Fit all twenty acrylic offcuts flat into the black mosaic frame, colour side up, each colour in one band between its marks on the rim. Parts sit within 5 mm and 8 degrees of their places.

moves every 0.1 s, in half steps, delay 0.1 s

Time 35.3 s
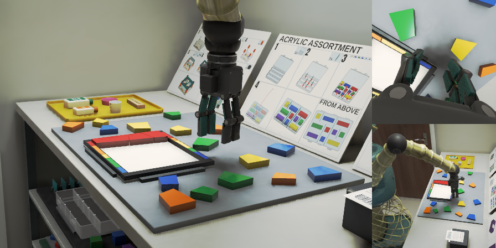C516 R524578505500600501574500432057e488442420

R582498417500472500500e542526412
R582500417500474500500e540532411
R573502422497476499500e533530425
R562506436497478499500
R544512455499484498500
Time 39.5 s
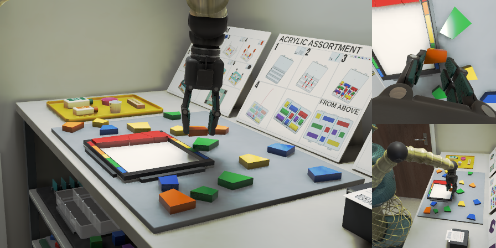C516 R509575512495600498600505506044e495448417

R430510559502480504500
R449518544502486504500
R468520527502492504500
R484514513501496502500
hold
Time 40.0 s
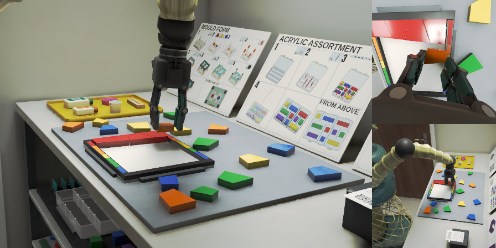C516 R492579527493600498597508522044e493451431

hold
hold
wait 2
R499510498
R501522497
R502532499
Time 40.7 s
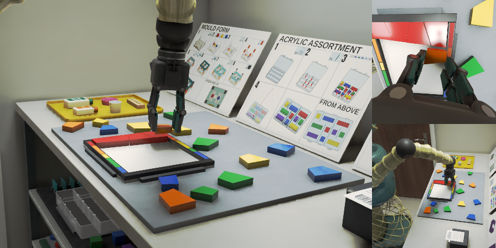C516 R491580527492600498597508523044e493451432

R501532502e513518510
R500524504502498499500e510516509
R501512508
hold
R499500503500500500510
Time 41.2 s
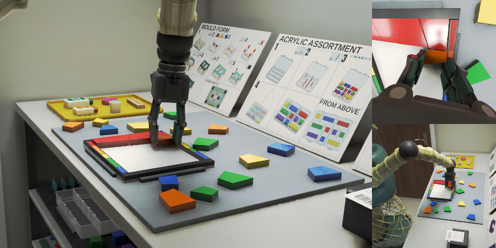C516 R492587528493600498597507523044e495455435

R500500500500500500509
hold
hold
hold
R493498499
R490498498
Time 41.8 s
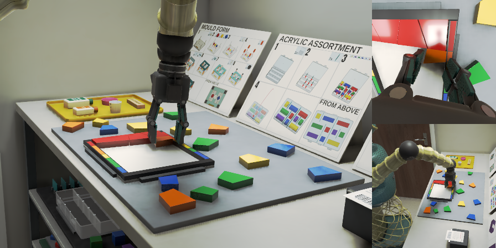C516 R492587528493600498597508523053e495455435

R493500499
R498498501
R503486501
R502472504500502500500
R485462511500506500500
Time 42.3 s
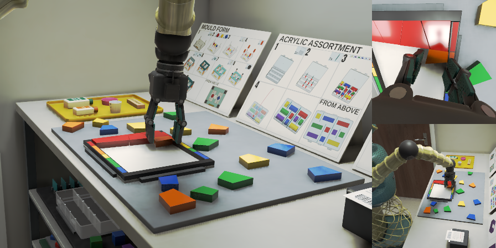C516 R491586528493600498597508523053e494454434

R463460520499510498500
R434470535499516498500
R414482548498522496500e441470556
R398492557498526496500
R389498561498528496500
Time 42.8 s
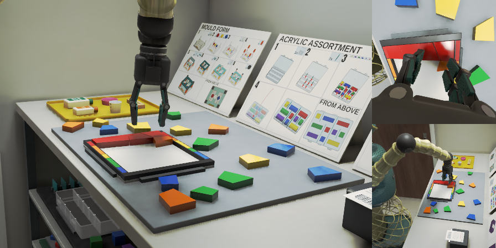C516 R478577535494600499599506511053e484447441

R385500563500528496500
R385500563500530496500e409482577
R387500562501530497500
R392500562501528497500
R400502556501526497500
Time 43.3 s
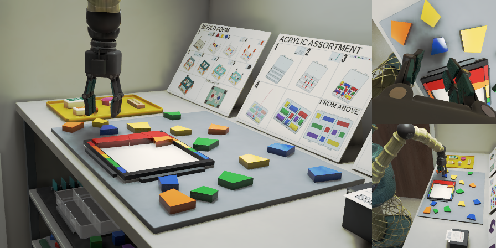C516 R448577552498600499599502483053e459441463

R412506549501524497500
R436516534502518499500
R461520521502510499500
R482514510
hold
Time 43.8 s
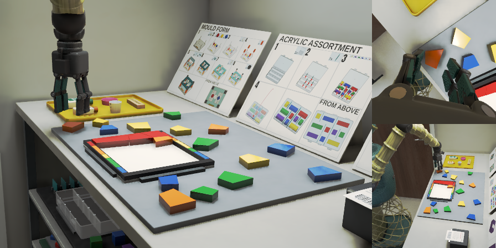C516 R427580564501600499594499465053e438441476

hold
hold
R500500500
hold
R499512498
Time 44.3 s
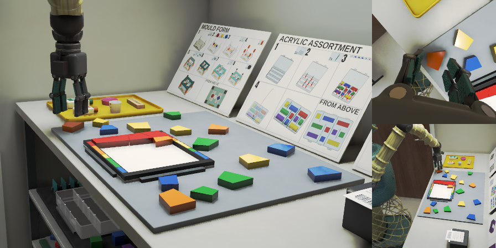C516 R427581564501600500594499465053e438442477

R499532498
R499540498e506520519
R500534500
R500518500
R499506498
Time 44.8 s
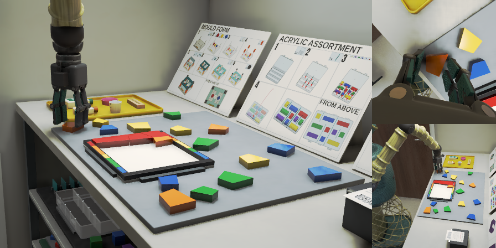C516 R427588564501600500594499465053e439445480

R499500498500500500479
R500500500
hold
R498500501
hold
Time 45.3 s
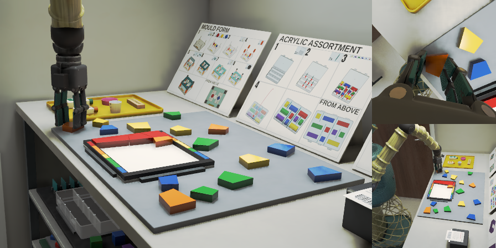C516 R427589564501600500594499465042e439445481

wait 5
R499500498
hold
hold
hold
R500482500
R501462497500498500500
R511452491502488499500
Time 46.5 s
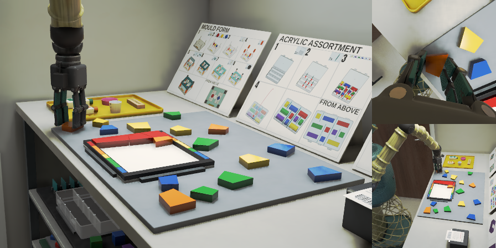C516 R426587564501600500594499465042e439445480

R523454483503474501500
R538462473503454501500
R549468463503438501500
R557478456503426501500e608510433
R564490452504418500500
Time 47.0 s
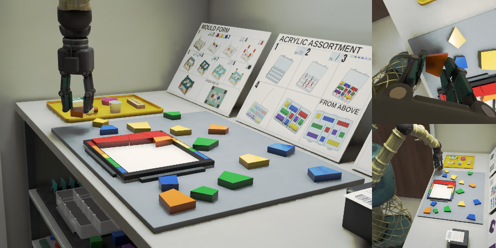C516 R434576558500600502600500498042e451440467

R567498449506416498500
R567498449506416498500
R565498450506414498500e606540422
R567500449507414495500e602546419
R568500451507416495500
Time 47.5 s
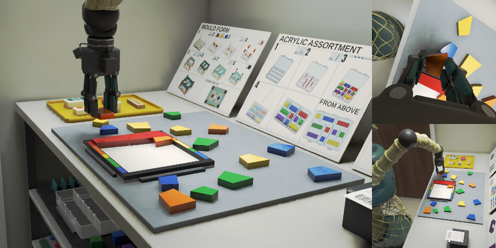C516 R452575544497600506572497570042e481448447

R565500450507416495500
R565498450508416492500
R566500452508418492500e568554411
R559506455506424493500e562556421
R551514461506436493500e548550434
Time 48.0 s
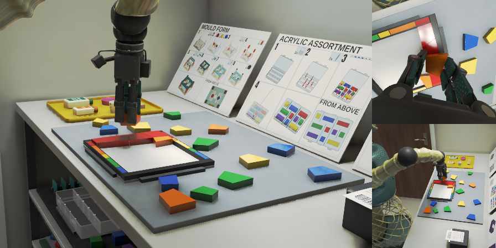C516 R471575531496599511500489599042e504461423

R536518473505454496500
R521520484503470497500
R510512493501484497500
hold
hold
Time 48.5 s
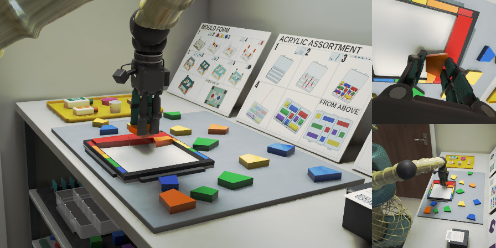C516 R480579524495599513461486591042e512470412

hold
hold
R500512500
R498524501
R498534501
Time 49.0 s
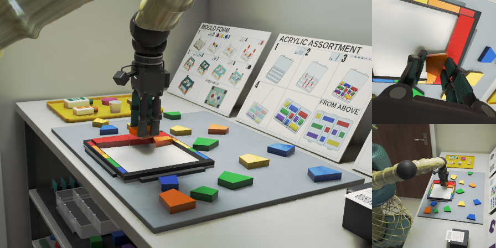C516 R480581524495599512461487591042e512471412

R500536500
R504524505
R504508509
R503500507
R502500504500500500510
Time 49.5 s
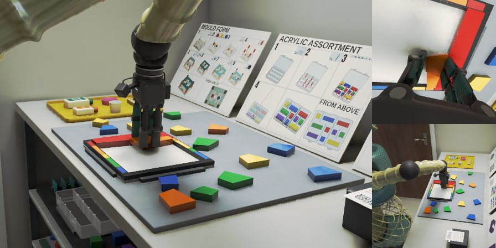C516 R480587525495599512461487591042e513473416

R501500502500500500509
hold
hold
R498498501
R495498504
R495500509e502506506
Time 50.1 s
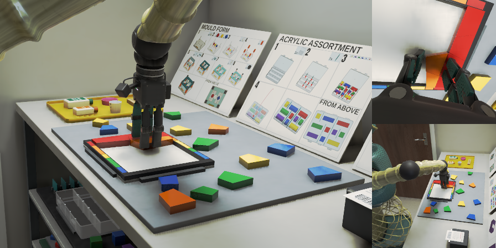C516 R480587525495599512461487591051e513473416

R495500509
R499498503
R501486497
R503472497502502499500
R509462505501512502500
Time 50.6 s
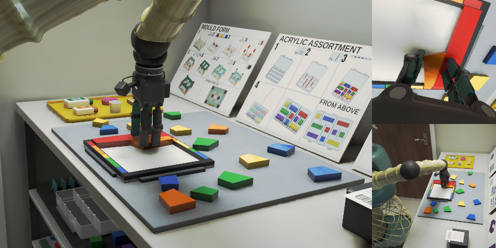C516 R480586526495599512461487591051e513473417

R518460516497526503513
R532470530493544505500
R544482540493558505500e486486532
R550494546493568505500e486490543
R556500550492574506500e481490552
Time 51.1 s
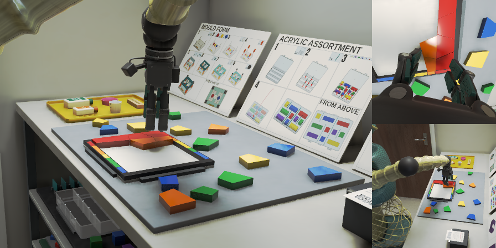C516 R487578532495599511492489599064e510468419

R559500551492578506500e476490556
R560500553493578503500e475490557
R559498551494578502500e473490559
R559500551494578502500e474494561
R559500551494578501500e473500564
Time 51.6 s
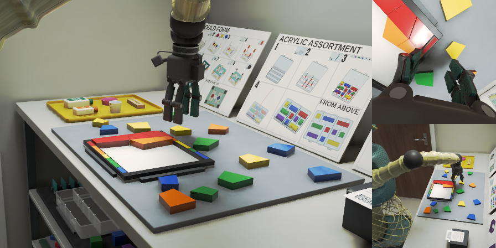C516 R503577545497600507560497580064e504466434

R559500551494578501500e473504564
R557500551496580500500e472508567
R556502550495578498500e470510567
R552506545495570498500e475516563
R545510539497560497500
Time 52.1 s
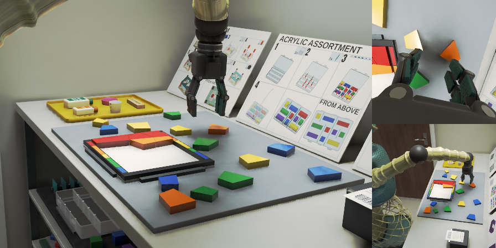C516 R519577559499600502598501517064e497468452

R534518529499544498500
R521520519499528498500
R510514509499512498500
hold
hold
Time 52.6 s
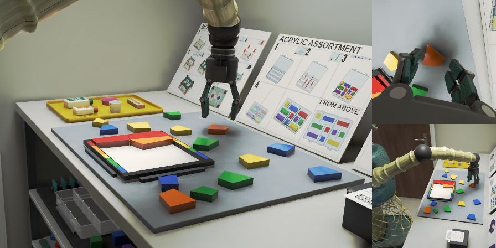C516 R527581566500600500598500481064e493474462

hold
R499520498500500500500
R499538498500502500500
R500540500
R500526500
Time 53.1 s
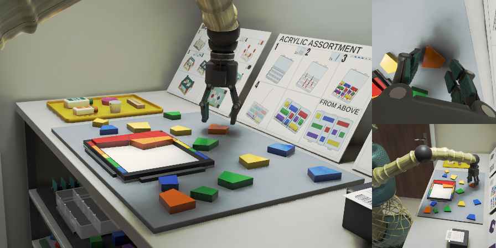C516 R527585566500600500598500481064e494475463

R497512499
R498502501500500500479
hold
hold
hold
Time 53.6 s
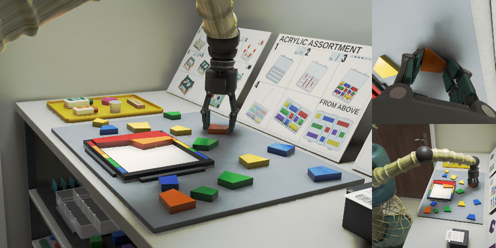C516 R527589566500600500598500480051e494477464

hold
hold
R499480498
R499462498500498500500
R490452491500488500500e500476476
R478456484500474500500
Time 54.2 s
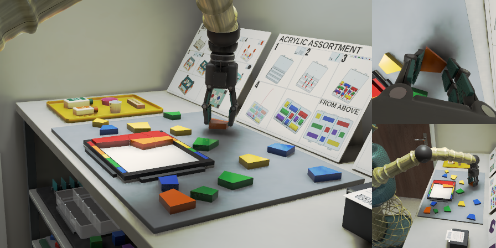C516 R527584566500600500598499482051e493474463

R466460471500458500500
R451466462500444500500
R443476455500432500500
R440490452498426501500e519484444
R437498451498424501500e524492444
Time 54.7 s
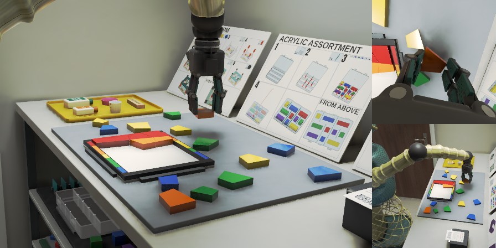C516 R515575556501600501595499531051e495465451

R436500449498424501500e523494447
R436498449498424501500e522494449
R436498449498424501500e521498452
R437500451498424501500e521502452
R436502449498422501500
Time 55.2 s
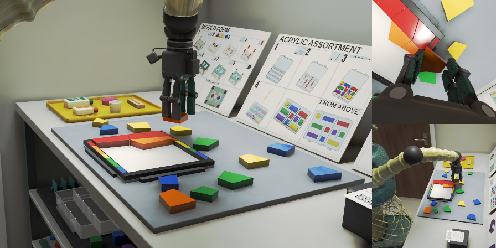C516 R498575542501600500551499586051e500463437

R436500449498422501500
R436498449498424501500
R436500449498424501500e522512460
R437502451499426503500e523516462
R443506455499432503500e518516471
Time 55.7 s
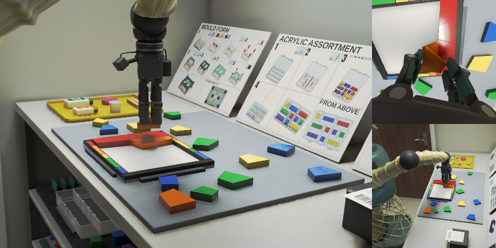C516 R480575528501600500480500598051e505464425

R451510462498442501500e514514481
R464518472500458500500
R478522484500474500500
R490516491498486501500
hold
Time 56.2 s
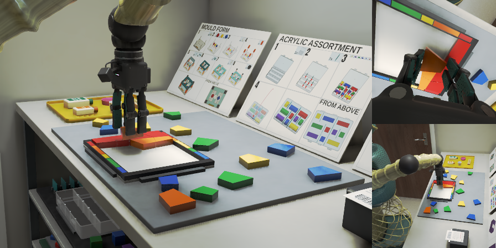C516 R471580521501600500442500581051e508467420

hold
hold
R500512500
R499524503
R499530503
R500526500
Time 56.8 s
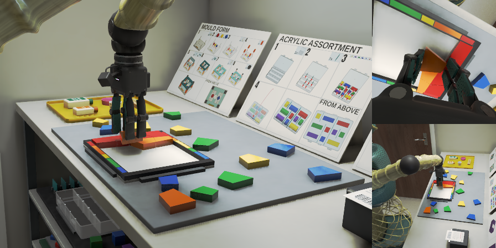C516 R470583521500600499441501581051e509468422

R501516502
R501506506
R499502507
R499500503500500500510
R500500500500500500509
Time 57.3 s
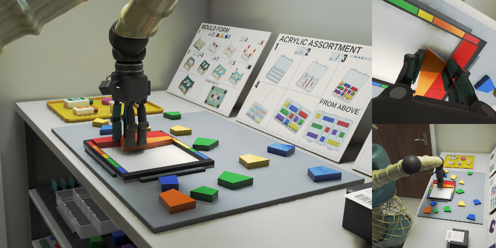C516 R471587522500600499441501581051e509470425

hold
hold
R498496501
R500484500e502500490
R501472497
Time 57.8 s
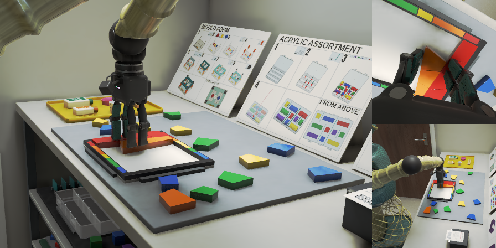C516 R471587522500600499441501581060e509470425

R506464484
R514462466500502500511
R523472442
R531488421e517504408
R538498407500502500500e520514391
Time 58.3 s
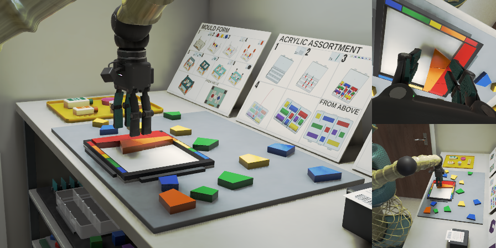C516 R473578514500600500442500581070e510467413

R542502397e516516382
R543500394500502500500e508518379
R542500397e505524376
R542500397497502499500e501532376
R544500396497502499500e494540372
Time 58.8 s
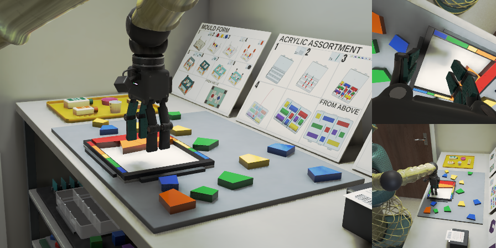C516 R485578487500600501443499582071e513472380

R543500394498502501500e488548368
R542500397497504499500e484556374
R538506407
R533510420
R525516441
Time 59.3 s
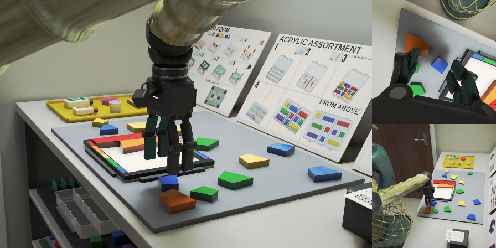C516 R496579459500600501445499584071e510487345

R516520462
R508514483497502499500
R503504497
hold
hold
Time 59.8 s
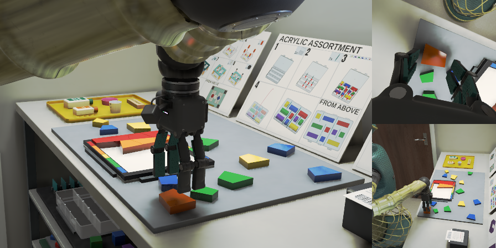C516 R500582450500600500445500584071e508495334

R498520501
R496538500
R496538500
R498524501e507512501
R498512501
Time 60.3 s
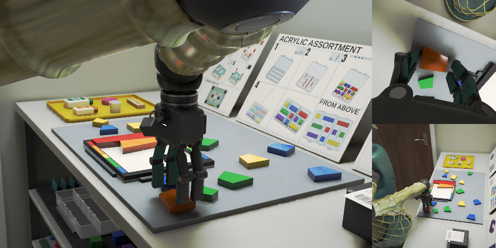C516 R499589450500600499446500584071e509495336

R500504500500498500483
hold
hold
hold
hold
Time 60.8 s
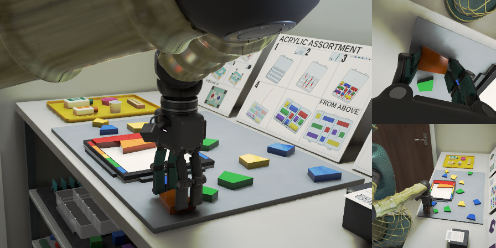C516 R500590450500600499445500583064e510497336

hold
R498480501
R498460501500504500500
R493454509500514500500
R488456518500528500500
R481462532500546500500
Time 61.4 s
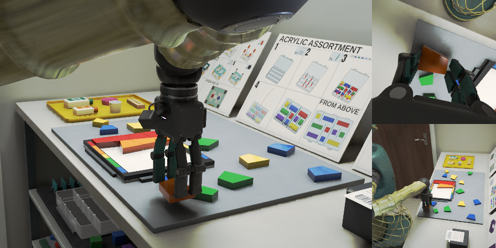C516 R499583450500600500449500586064e509494335

R473466544501562502500e504450549
R468478551501574502500e506446563
R465490555503582503500e502442569
R464496557503586503500e501442574
R464498557503586503500e497444580
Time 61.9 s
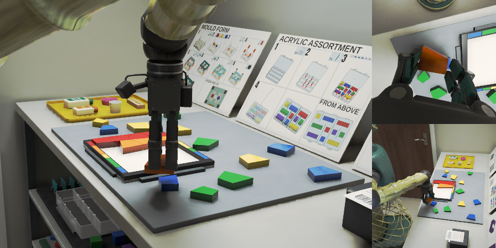C516 R492576462500600500507500600064e509480349

R464500557502584504500e496446580
R464500557502584504500e491448580
R464500557502586504500e487448580
R464500557502586506500e480448580
R464498557502586506500e477446582
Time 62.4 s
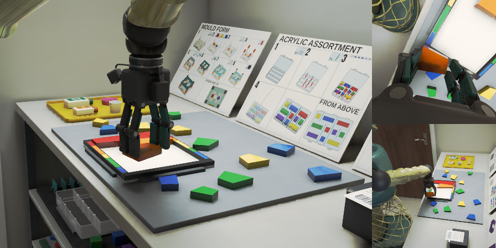C516 R482576478499600502577500564064e507464372

R464498557502586504500e472448582
R464500557502584504500e467448584
R464500557502584506500e460450583
R466498556502586506500e453450583
R466498556501586506500e449450583
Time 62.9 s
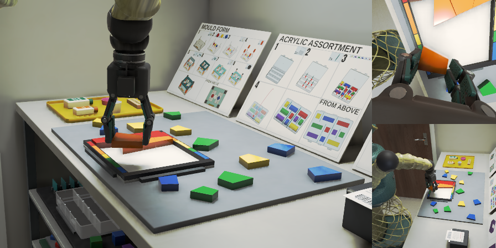C516 R473576493498600504599502489064e498449396

R464500557501584506500e443452584
R465502555501584506500e438456584
R469504548500576504500e439464576
R473510542500566504500e447472569
R481518532502548504500e459484557
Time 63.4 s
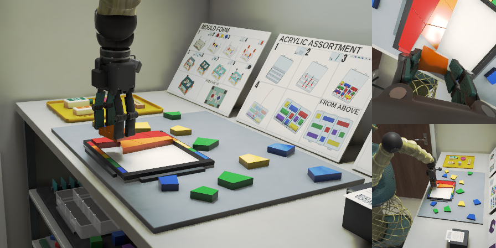C516 R463577508498600505562506422064e482437419

R487520521501530502500e475494543
R493514509501514502500e488500523
Re496500506
hold
R499498498500500500500
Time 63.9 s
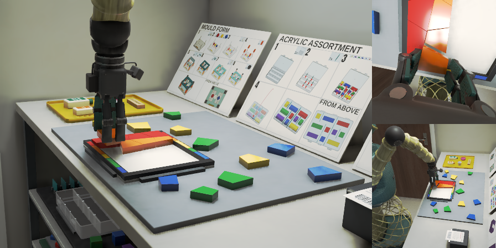C516 R460580513497600507539507408064e476435429

R500500500
R500508500499498498500
R497516499499496498500
R497520499
R500516500500498500500
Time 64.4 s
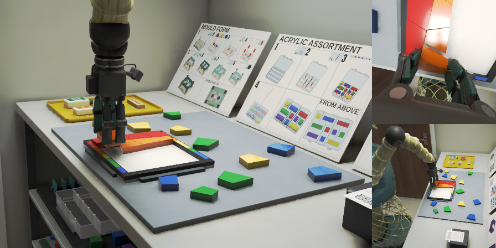C516 R460582513498600506541507409064e475435431

R503510501
R503504503
R503510501
R500516500
R497514503
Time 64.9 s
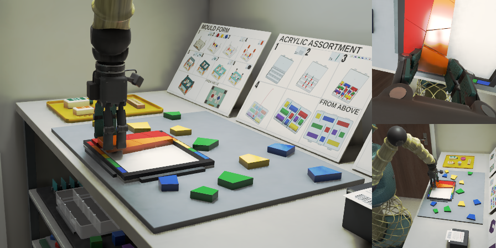C516 R461585514498600506542507409064e476436433

R496504506
hold
R498500501500500500510
R500500500500500500509
hold
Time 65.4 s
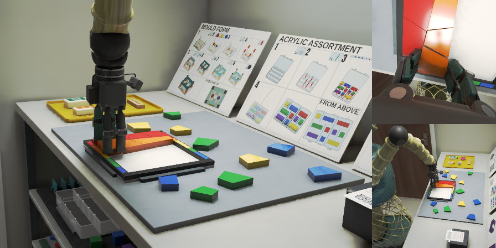C516 R460587514498600506542506409064e475437435

hold
hold
R498500505e509506500
R495500509e508506503
Re502502504
